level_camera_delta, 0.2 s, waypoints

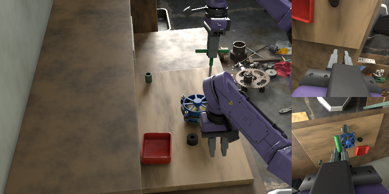R 159 760 1173, -10 97 -22, 11 -21 -97, 11. L 135 851 824, 0 100 0, 100 0 4, 21. Base. Camera 982, -5 62 78, 100 7 0

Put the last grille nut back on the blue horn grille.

R497501493500500500489 L500500500 B500500500
